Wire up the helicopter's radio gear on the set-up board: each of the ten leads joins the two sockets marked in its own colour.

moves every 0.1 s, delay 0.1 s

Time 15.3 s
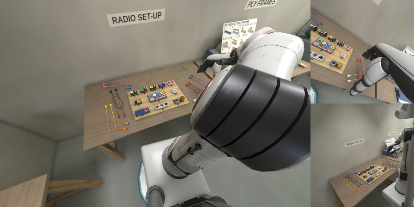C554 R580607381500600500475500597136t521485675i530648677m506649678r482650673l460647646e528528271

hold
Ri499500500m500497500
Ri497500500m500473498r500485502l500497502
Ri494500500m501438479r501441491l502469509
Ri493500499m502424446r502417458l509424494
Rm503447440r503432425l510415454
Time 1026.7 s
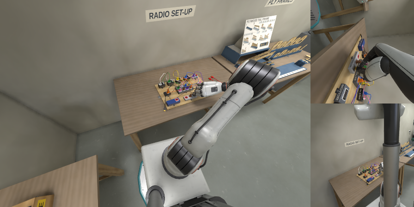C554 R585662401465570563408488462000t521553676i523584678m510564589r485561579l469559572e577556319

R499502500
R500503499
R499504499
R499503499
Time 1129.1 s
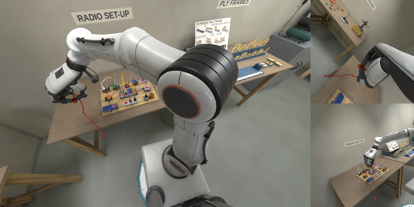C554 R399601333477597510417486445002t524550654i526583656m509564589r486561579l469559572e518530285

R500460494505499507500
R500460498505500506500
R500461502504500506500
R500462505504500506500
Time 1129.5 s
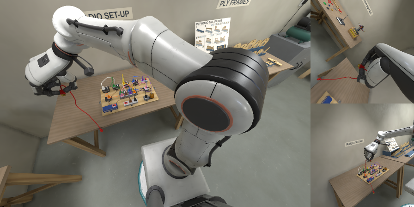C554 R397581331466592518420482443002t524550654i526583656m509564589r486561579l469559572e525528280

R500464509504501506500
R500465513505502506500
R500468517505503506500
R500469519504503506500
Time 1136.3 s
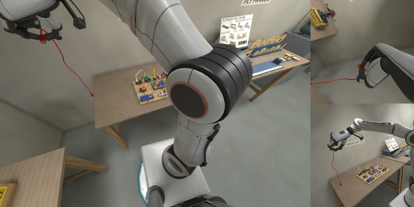C554 R394542360451577540418473450002t525550655i526583656m509564589r486561579l469559572e521529285

hold
hold
hold
hold
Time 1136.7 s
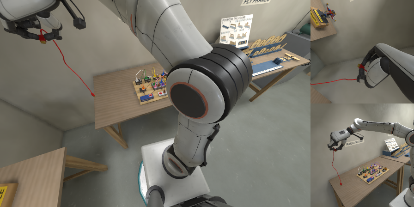C554 R394542360451577540418473450002t525550655i526583656m509564589r486561579l469559572e521529285

hold
hold
hold
hold
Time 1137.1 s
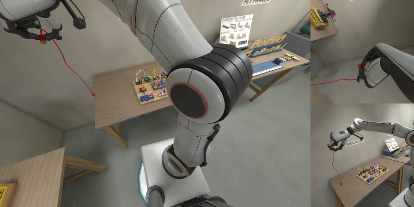C554 R394542360451577540418473450002t525550655i526583656m509564589r486561579l469559572e521529285

hold
hold
hold
hold
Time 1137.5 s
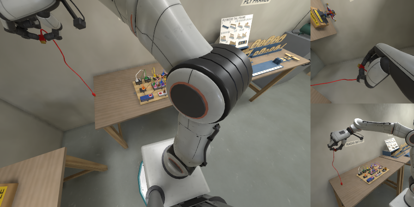C554 R394542360451577540418473450002t525550655i526583656m509564589r486561579l469559572e521529285

hold
Rt500508496
R501500502
R500501507500501500500
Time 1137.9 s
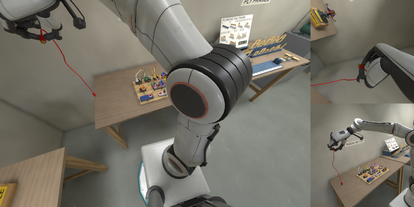C554 R394542360451577540418473450002t524550655i526583656m509564589r486561579l469559572e521529286

R498503514
R497504519500502500500
R496506523
R496506523501502500500
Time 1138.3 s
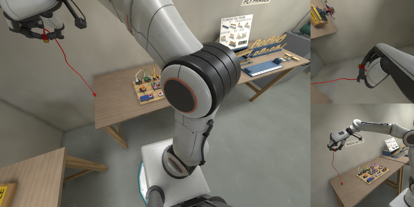C554 R392544367452578540416473452002t524550654i526583656m509564589r486561579l469559572e517531290

R496509523
R497512524501501499500
R497518526500502498500
R497523526499502498500
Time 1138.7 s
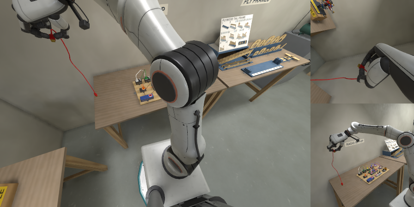C554 R390549378454578542415475453002t524550654i526583656m509564589r486561579l469559572e512533298

R499526525499501497500
R505525524499501497500
R511525522499501496500
R516522519500501496500
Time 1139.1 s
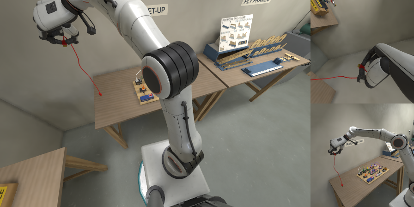C554 R390560388458581541413478455002t524550654i526583656m509564589r486561579l469559572e508536303

R520521516500501496500
R522521511499501495500
R525523507499501494500
R529525503498501494500
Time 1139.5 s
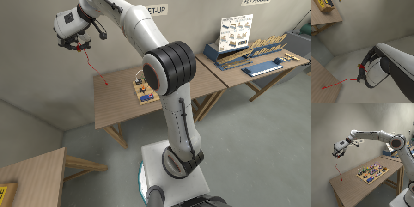C554 R399572396465585540411484457002t524550654i526583656m509564589r486561579l469559572e510537306

R534524499498501494500
R539523497498500493500
R542521495497501493500
R544520494497501493500
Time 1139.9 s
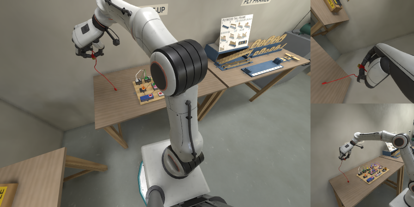C554 R415583396473589538410491458002t524550654i526583656m509564589r486561579l469559572e515534302

R545519494497501493500
R545519494496501494500
R543521494495501494500
R541524494495501493500
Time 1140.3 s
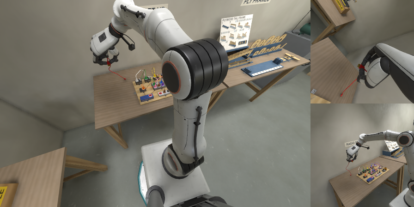C554 R434593394481592534409496460002t524550654i526583656m509564589r486561579l469559572e521531297

R532521495496501494500
R516510498
R504501499
hold
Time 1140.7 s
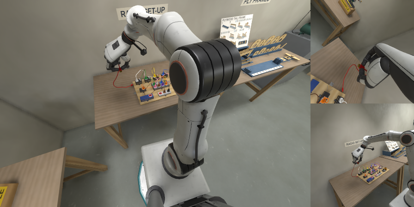C554 R445600392486594530408499461002t524550654i526583656m509564589r486561579l469559572e522531296

hold
hold
R500498499
R492495497501498501500
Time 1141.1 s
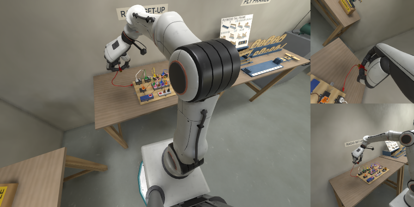C554 R445600392487595530408500461002t524550654i526583656m509564589r486561579l469559572e522531296

R483491494502496501500
R473487492503495502500
R467484491503494503500
R465483490504493503500
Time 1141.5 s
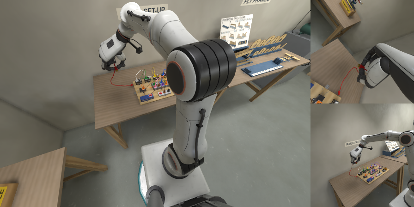C554 R437597390484594532410500456002t524550654i526583656m509564589r486561579l469559572e521531297

R464482490504493503500
R464483489504493503500
R464486488503493503500
R464488486503493504500
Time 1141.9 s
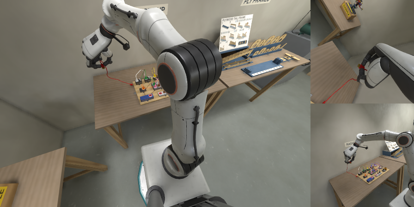C554 R418589386477591535416500446002t524550654i526583656m509564589r486561579l469559572e515533300

R464489485503493504500
R464491483502494503500
R464493481501494503500
R466496479501493503500
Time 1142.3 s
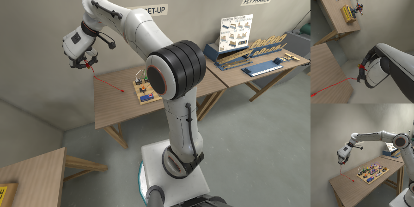C554 R401585379471589535422499438002t524550654i526583656m509564589r486561579l469559572e509535302

R468497477501493503500
R474498471501493502500
R482498465500493501500
R496498461499494500500
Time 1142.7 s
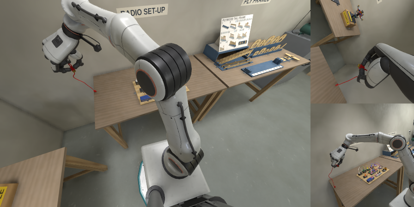C554 R388584367465588533429498430002t524550654i526583656m509564589r486561579l469559572e505536300

R508497461498495499500
R519497462498496499500
R526499466498497498500
R532500471498499497500
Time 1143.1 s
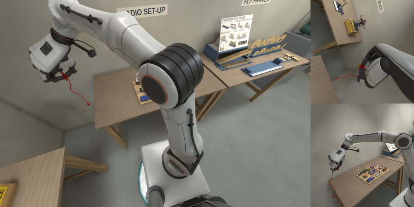C554 R392584351464589529434498425002t524550654i526583656m509564589r486561579l469559572e513532291

R536500479498500497500
R541500489498502498500
R543501497498505498500
R544502503498506497500
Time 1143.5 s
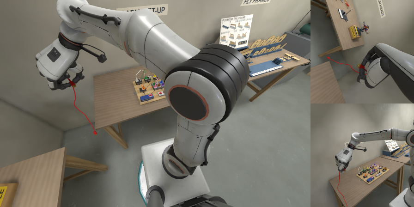C554 R405584343467590528433499426002t524550654i526583656m509564589r486561579l469559572e522529284

R543502508499507497500
R541503513499508497500
R541505515499509497500
R540507518499509497500t502508497
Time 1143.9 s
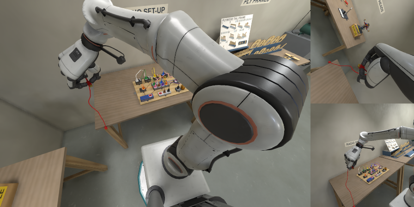C554 R423585346472591530426499433002t524550654i526583656m509564589r486561579l469559572e531528275

R539507519499509497500
R537507521499510497500
R536507522499510497500
R534508521499509498500
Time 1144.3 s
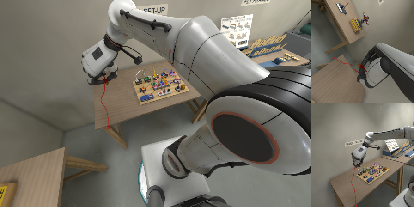C554 R440589354478592532417500444002t524550655i526583656m509564589r486561579l469559572e534528270

R532507520499509498500
R525505515500507498500
R517503511500505498500
R509501506
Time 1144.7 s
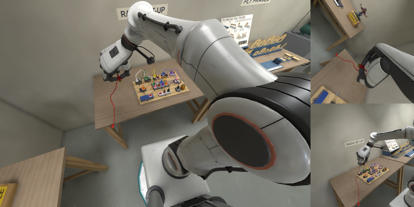C554 R453592363484593532411500455002t525550655i526583656m509564589r486561579l469559572e534528268

R504500502
hold
hold
hold
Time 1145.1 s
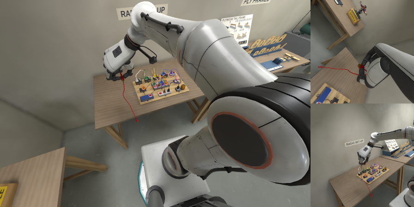C554 R455593364486594532410501456002t525550655i526583656m509564589r486561579l469559572e534528268

hold
hold
R500500501
hold
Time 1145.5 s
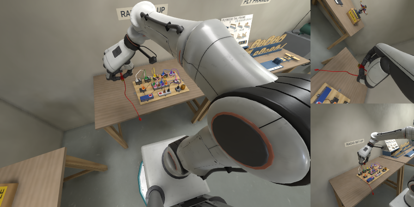C554 R455593364486594532410502456002t525550655i526583656m509564589r486561579l469559572e534528268

hold
hold
R496499496500499500500
R491500492500497500500
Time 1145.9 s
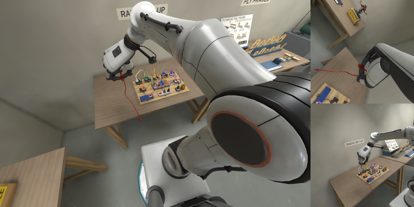C554 R454593364486594532410502456002t525550655i526583656m509564589r486561579l469559572e534528269

R485501488500496500500
R482501485499495500500
R481501484499494500500
R480501485499493501500
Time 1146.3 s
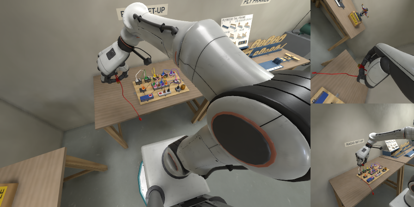C554 R447593358484594531413502450002t525550655i526583656m509564589r486561579l469559572e534528270

R477502483499493501500
R474502481499492501500
R469501476499491501500
R465502474499490501500
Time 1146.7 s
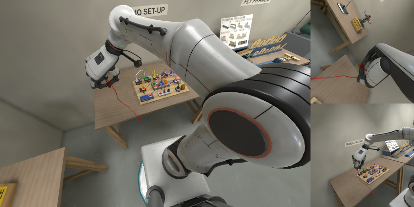C554 R437594351481594528419501442002t525550655i526583656m509564589r486561579l469559572e533528272

R462502472499489501500
R460503470499488501500
R460502469499488502500
R459502470498489502500
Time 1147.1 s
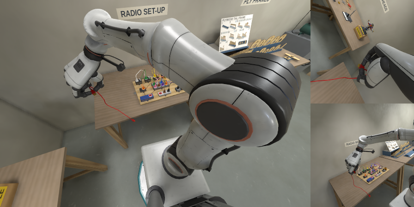C554 R420595339477594524429501429002t525550655i526583656m509564589r486561579l469559572e528528278

R459502472498490502500
R458503475499490502500
R458503482500492503500
R458503490500494503500
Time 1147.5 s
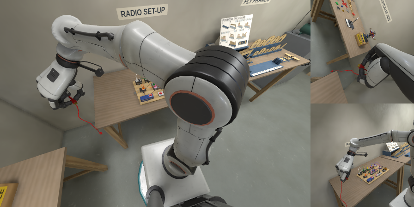C554 R401597326473594519441500419002t525550655i526583656m509564589r486561579l469559572e518529284

R461503499500496504500
R465503505500497504500
R469502509500498504500
R470502513501499504500
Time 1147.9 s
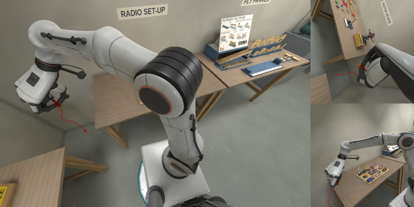C554 R384599324469593517448499415002t525550655i526583656m509564589r486561579l469559572e506533291

R470502519501500504500
R471502524501502504500
R474503533502503505500
R478503539502504505500
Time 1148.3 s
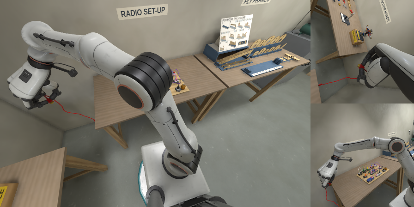C554 R370600332465592518448497415002t525550655i526583656m509564589r486561579l469559572e494540298

R483502546502506505500
R488502548503507505500
R494502549503507504500
R500502549502507504500
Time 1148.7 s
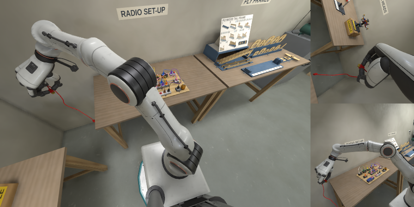C554 R360602353462589524441496420002t525550655i526583656m509564589r486561579l469559572e485549309

R508502546502507503500
R515501542502507501500
R519501536501507500500
R522502533500507500500
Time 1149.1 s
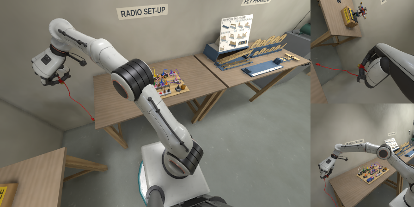C554 R363603371462588529434496425002t525550655i526583656m509564589r486561579l469559572e485552314

R525502530500506500500
R526501528500506500500
R527501525500506499500
R527501521500505498500
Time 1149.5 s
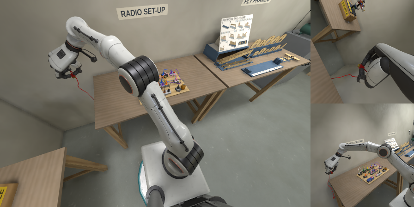C554 R372605385465588531427495432002t525550655i526583656m509564589r486561579l469559572e489552318

R526500515499504498500
R525500510499503498500
R524500507499503497500
R523500505499503497500
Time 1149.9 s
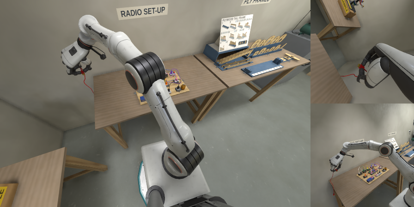C554 R384606392469590532423496436002t525550655i526583656m509564589r486561579l469559572e494549319

R521499504499502498500
R517500502499502499500
R511499501
R507499500500501499500
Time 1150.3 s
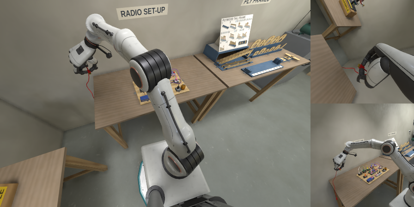C554 R393606395473591531420497440002t525550655i526583656m509564589r486561579l469559572e498546317

hold
R502499499500500499500
hold
hold
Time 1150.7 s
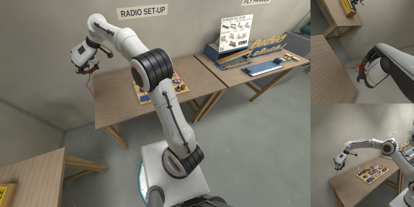C554 R394606395474591531420498440002t525550655i526583656m509564589r486561579l469559572e498546317

hold
hold
hold
R502498499
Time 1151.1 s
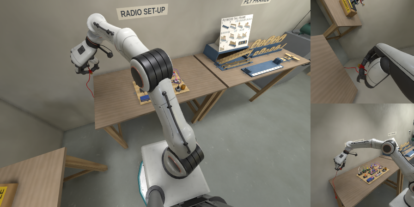C554 R394606395474591531420498440002t525550655i526583656m509564589r486561579l469559572e498546317

hold
hold
hold
R508498500500501500500
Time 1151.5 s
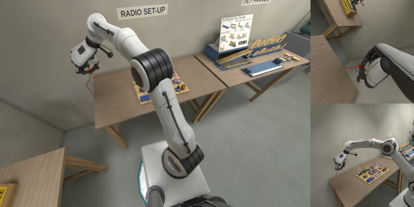C554 R394606395474591531420498440002t525550655i526583656m509564589r486561579l469559572e498546317

R516497501499502500500
R525496503499503499500
R530496504499503499500
R532496505499503499500
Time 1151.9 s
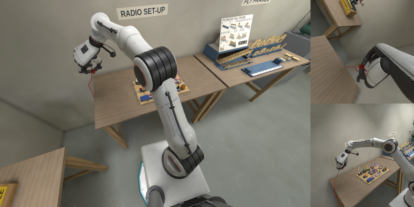C554 R402606396476592531418498443002t525550655i526583656m509564589r486561579l469559572e503543315

R531496505499504498500
R531496504499504498500
R532497504499503498500
R531497504500503498500
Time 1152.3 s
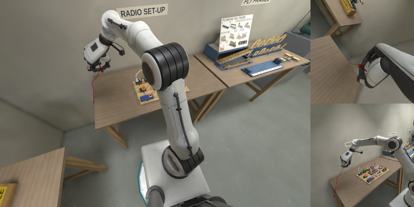C554 R413604398479593531415498447002t525550655i526583656m509564589r486561579l469559572e508540313

R531498503500504497500
R532499502499504497500
R532499502499503498500
R529501501499503498500
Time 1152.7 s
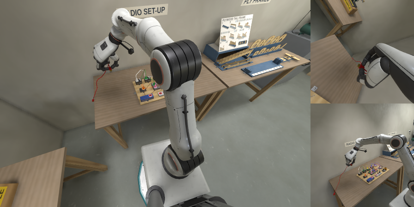C554 R429604400483593531412501452002t525550655i526583656m509564589r486561579l469559572e514537309

R527502499499503498500
R521502499499502498500
R515501499499501498500
R508500499
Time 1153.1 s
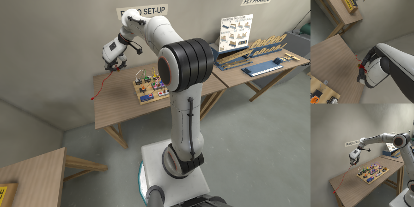C554 R439605401486594531411502455002t525550655i526583656m509564589r486561579l469559572e517535306

hold
hold
hold
R510502498499501499500
